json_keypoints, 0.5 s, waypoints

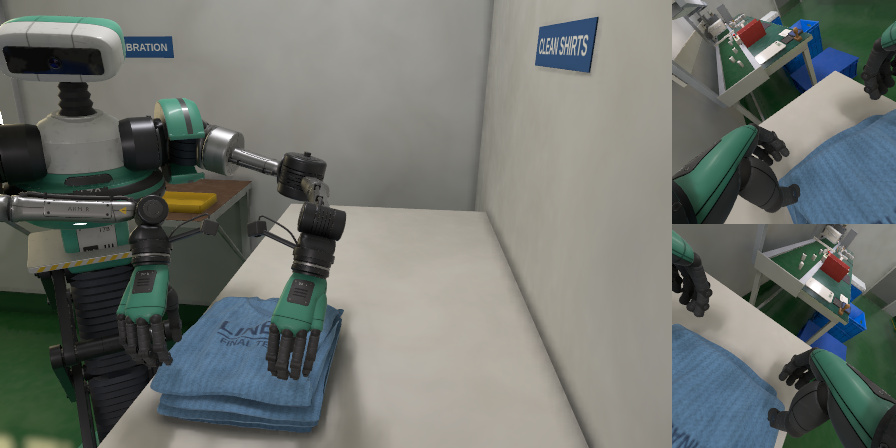R 476 71 126, -5 19 -98, 84 -53 -14, 41, tips 15 19 124, 21 75 125, 4 75 125, -12 76 122, -27 78 109. L 596 225 129, -19 -2 -98, -75 65 13, 42, tips 15 -19 125, 21 -75 126, 4 -76 125, -12 -76 122, -28 -78 109. Base. Camera 1248 -29 589, -84 44 -32, 47 88 0
{"right": {"points": [481.6, 49.1, 243.4, 450.2, 87.4, 129.9, 501.8, 55.1, 121.4], "thumb": [15.2, 18.5, 124.3], "index": [20.8, 74.8, 125.1], "middle": [4.3, 75.3, 125.4], "ring": [-12.3, 76.1, 121.7], "little": [-27.3, 78.0, 109.1]}, "left": {"points": [618.7, 227.2, 246.9, 573.2, 244.6, 132.9, 619.6, 204.8, 125.0], "thumb": [14.9, -18.6, 124.7], "index": [20.9, -75.0, 125.8], "middle": [4.4, -75.6, 125.2], "ring": [-12.5, -76.2, 121.9], "little": [-27.6, -77.7, 109.4]}, "base": [0.0, 0.0, 0.000]}

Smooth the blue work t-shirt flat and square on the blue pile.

{"right": {"points": [481.4, 47.5, 240.1, 450.5, 87.1, 126.9, 501.7, 54.5, 118.1], "thumb": [15.3, 18.2, 124.4], "middle": [3.5, 74.8, 124.8], "ring": [-12.3, 76.4, 121.7], "little": [-27.2, 77.8, 109.1]}, "left": {"points": [621.2, 226.1, 239.8, 574.5, 243.8, 126.4, 620.9, 203.8, 117.9], "thumb": [14.8, -18.4, 124.7], "index": [20.9, -75.0, 125.9], "middle": [4.4, -75.7, 125.1], "ring": [-12.5, -76.0, 121.9], "little": [-27.5, -77.7, 109.6]}, "base": [0.0, 0.1, 0.000]}
